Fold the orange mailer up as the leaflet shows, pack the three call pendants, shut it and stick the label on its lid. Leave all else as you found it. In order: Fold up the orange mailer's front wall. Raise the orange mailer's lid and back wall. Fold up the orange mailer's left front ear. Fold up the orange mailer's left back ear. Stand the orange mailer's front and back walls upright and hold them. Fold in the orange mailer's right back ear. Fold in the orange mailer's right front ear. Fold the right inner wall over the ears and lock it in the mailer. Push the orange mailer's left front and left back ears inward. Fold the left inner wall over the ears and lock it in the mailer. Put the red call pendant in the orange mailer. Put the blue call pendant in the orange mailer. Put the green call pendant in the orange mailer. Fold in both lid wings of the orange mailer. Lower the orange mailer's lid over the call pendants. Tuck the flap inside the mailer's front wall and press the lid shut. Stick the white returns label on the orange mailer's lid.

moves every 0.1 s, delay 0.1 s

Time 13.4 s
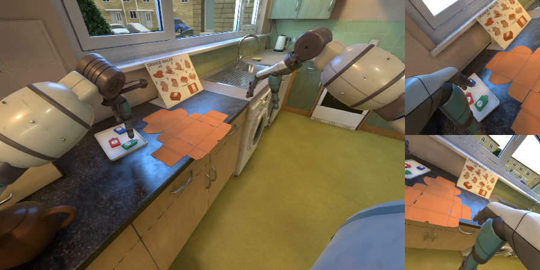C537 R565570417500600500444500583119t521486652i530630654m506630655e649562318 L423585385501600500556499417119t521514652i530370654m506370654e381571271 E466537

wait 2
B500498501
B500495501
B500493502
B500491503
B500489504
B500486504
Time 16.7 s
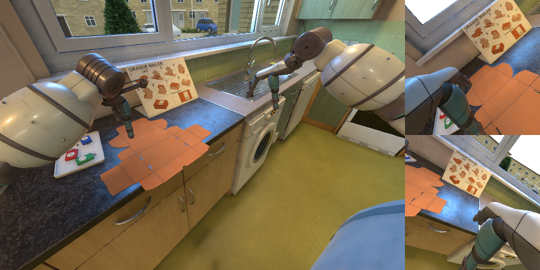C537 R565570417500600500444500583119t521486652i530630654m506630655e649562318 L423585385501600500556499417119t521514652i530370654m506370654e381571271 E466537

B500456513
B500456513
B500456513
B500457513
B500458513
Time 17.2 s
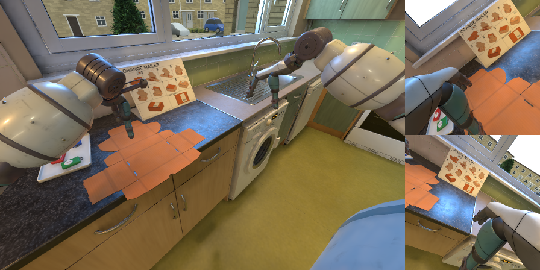C537 R565570417500600500444500583119t521486652i530630654m506630655e650562320 L423585385501600500556499417119t521514652i530370654m506370654e382571271 E466537

B500459512
B500460512
B500461512
B500462512
B500463511
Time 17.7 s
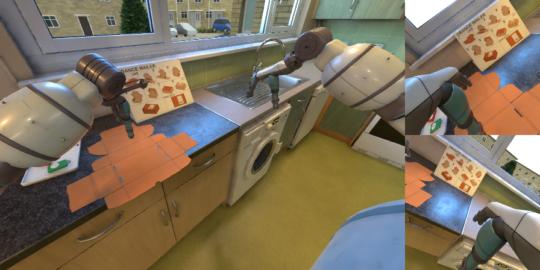C537 R565570417500600500444500583119t521486652i530630654m506630655e650562320 L423585385501600500556499417119t521514652i530370654m506370654e382571271 E466537

B500465510
B500466510
B500468509
B500469509
B500471508
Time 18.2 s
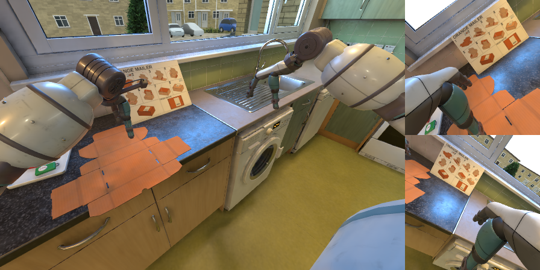C537 R565570417500600500444500583119t521486652i530630654m506630655e649562320 L423585385501600500556499417119t521514652i530370654m506370654e382571271 E466537

B500473508
B500475508
B500477507
B500479507
B500481506
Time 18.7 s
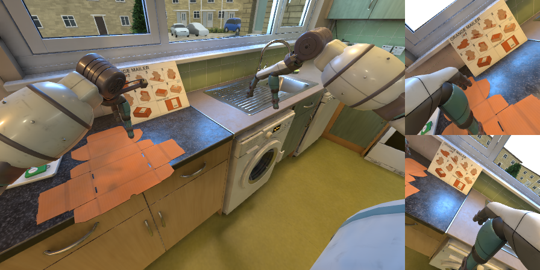C537 R565570417500600500444500583119t521486652i530630654m506630655e649562319 L423585385501600500556499417119t521514652i530370654m506370654e382571271 E466537

B500483505
B500485504
B500488503
B500490503
B500492502
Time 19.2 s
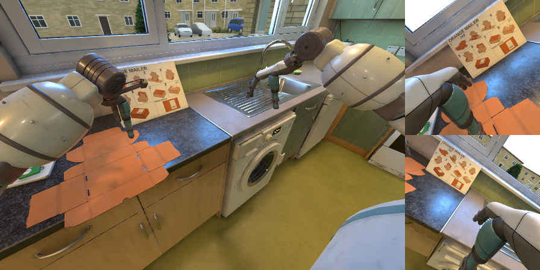C537 R565570417500600500444500583119t521486652i530630654m506630655e649562319 L423585385501600500556499417119t521514652i530370654m506370654e381571271 E466537

B500494502
hold
hold
hold
E501500
